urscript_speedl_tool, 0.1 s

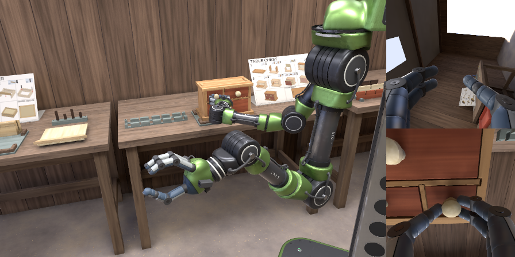R 100 532 1566, -23 -1 97, -97 7 -23, 21, tips 0 -20 145, 12 18 146, -12 18 146. L -110 375 562, -86 -25 -44, -23 97 -11, 40, tips 0 29 145, 12 -28 147, -12 -28 147. Base. Camera 1489, -2 41 91, 100 5 0

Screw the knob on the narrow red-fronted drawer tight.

speedl(in_tool([0.005, 0.005, 0.012, 0.01, 0.00, 1.95]), a=5) # right
rq_move(242) # right
set_thumb([0.000, 0.000, 0.000]) # right
set_index([0.000, 0.000, 0.000]) # right
set_middle([0.000, 0.000, 0.000]) # right
speedl(in_tool([0.000, 0.000, 0.000, 0.00, 0.00, 0.00]), a=5) # left
rq_move(174) # left
set_thumb([0.000, 0.000, 0.000]) # left
set_index([0.000, 0.000, 0.000]) # left
set_middle([0.000, 0.000, 0.000]) # left
set_base([0.000, 0.000, 0.00])
